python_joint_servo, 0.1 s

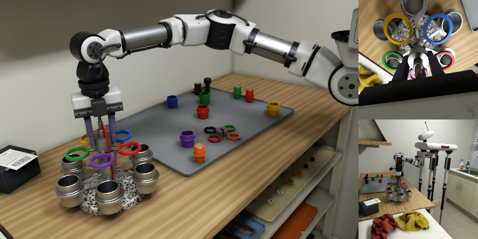R joints -11 108 -97 71 -71 89 108, 665 449 163, 0 0 -100, -46 -89 0, 41. Torso joints 669. Base. Camera 9 853 541, 63 -65 -41, -73 -68 -5
arm.servo_j([-0.191, 1.888, -1.696, 1.232, -1.233, 1.560, 1.881])
arm.gripper.move(0.041)
torso.move(0.669)
base.move(0.000, 0.000, 0.000)

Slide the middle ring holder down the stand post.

arm.servo_j([-0.192, 1.884, -1.700, 1.232, -1.240, 1.553, 1.882])
arm.gripper.move(0.054)
